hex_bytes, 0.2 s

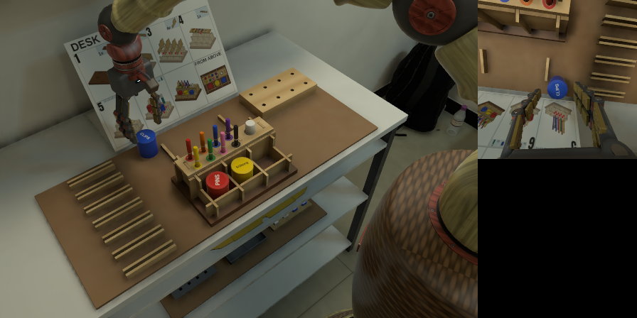R -248 716 775, 0 100 -1, -68 -1 -73, 74. Base. Camera 1604, -1 74 68, 100 1 0

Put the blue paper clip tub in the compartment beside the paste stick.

7DD801811800800800707800800800
